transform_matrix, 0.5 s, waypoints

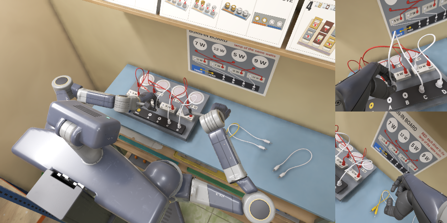R 446 -245 238, 6 2 -100, 99 10 6, 9, tips 18 29 106, 18 62 108, 6 43 74, -10 40 66, -22 39 60. L 459 74 119, 12 -29 -95, -99 -13 -8, 4, tips 15 -37 124, 24 -58 126, 6 -56 125, -10 -43 56, -22 -41 51. Base. Camera -112 -419 1202, 44 33 -83, 47 -88 -9
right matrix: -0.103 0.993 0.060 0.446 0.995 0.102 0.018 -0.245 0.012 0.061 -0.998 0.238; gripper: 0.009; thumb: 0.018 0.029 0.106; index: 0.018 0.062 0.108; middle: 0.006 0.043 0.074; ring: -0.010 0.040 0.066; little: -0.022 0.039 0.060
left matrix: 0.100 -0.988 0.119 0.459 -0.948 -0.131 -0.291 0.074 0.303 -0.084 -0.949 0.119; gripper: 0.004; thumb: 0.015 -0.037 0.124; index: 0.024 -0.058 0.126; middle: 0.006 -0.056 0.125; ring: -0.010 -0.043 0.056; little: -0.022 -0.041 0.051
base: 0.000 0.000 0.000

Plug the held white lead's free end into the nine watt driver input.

right matrix: 0.346 0.938 0.003 0.527 0.938 -0.346 0.002 -0.347 0.003 0.003 -1.000 0.090; gripper: 0.006; thumb: 0.017 0.031 0.105; index: 0.018 0.060 0.107; middle: 0.006 0.043 0.073; little: -0.021 0.039 0.058
left matrix: 0.097 -0.987 0.127 0.522 -0.947 -0.131 -0.294 0.074 0.306 -0.092 -0.947 0.105; gripper: 0.000; thumb: 0.018 -0.049 0.120; index: 0.022 -0.049 0.123; middle: 0.006 -0.050 0.122; ring: -0.010 -0.043 0.055; little: -0.021 -0.041 0.051
